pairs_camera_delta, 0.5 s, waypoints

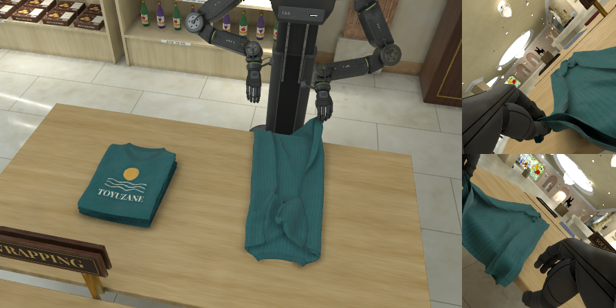R 109 -242 1840, -2 84 54, 0 54 -84, 37, tips 13 14 104, 17 63 105, 3 64 105, -11 64 102, -23 66 92. L 370 -144 1770, 2 95 32, 6 -32 95, 0, tips 13 -34 105, 18 -43 106, 4 -40 105, -11 -38 102, -23 -40 92. Base. Camera 2055, 1 -70 -71

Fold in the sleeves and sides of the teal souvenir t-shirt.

R: position x=-36 y=-5 z=-40 rotation rx=+2.2 ry=-3.5 rz=-3.7 thumb thumb_x=+0 thumb_y=+0 thumb_z=+0 index index_x=+0 index_y=+0 index_z=+0 middle middle_x=+0 middle_y=-1 middle_z=-1 ring ring_x=+0 ring_y=-1 ring_z=+0 little little_x=+0 little_y=-1 little_z=+0 | L: position x=-26 y=-4 z=+10 rotation rx=+3.5 ry=+2.8 rz=-3.0 thumb thumb_x=+5 thumb_y=-37 thumb_z=-22 index index_x=-4 index_y=+22 index_z=-12 middle middle_x=+0 middle_y=+10 middle_z=-6 ring ring_x=+0 ring_y=+0 ring_z=+0 little little_x=+0 little_y=+0 little_z=+0 | base forward=+0 left=+0 turn_left=+0.0
